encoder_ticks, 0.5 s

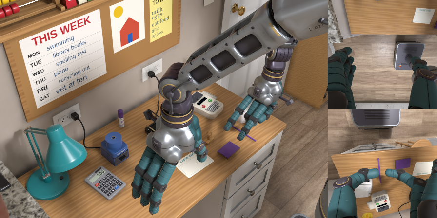R joints -20 54 -23 118 -141 -15 60, 556 -73 105, -1 18 -98, 5 98 18, 18, tips 0 -25 208, 37 164 207, 0 22 210, -37 164 207. L joints 20 10 -16 117 -20 43 67, 447 551 373, 0 0 -100, 0 -100 0, 202, tips 0 120 232, 37 -117 234, 0 -117 234, -37 -117 234. Torso joints 215. Camera -70 1097 1298, 54 -52 -66, -69 -72 0
1818,2667,1785,3390,449,1882,2733,18,0,-25,208,37,164,207,0,22,210,-37,164,207,2276,2158,1863,3378,1822,2541,2814,202,0,120,232,37,-117,234,0,-117,234,-37,-117,234,215

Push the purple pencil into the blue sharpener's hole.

1854,2767,1822,3344,470,1959,2699,18,0,-25,208,37,164,207,0,22,210,-37,164,207,2277,2157,1863,3377,1825,2545,2812,202,0,120,232,37,-117,234,0,-117,234,-37,-117,234,214
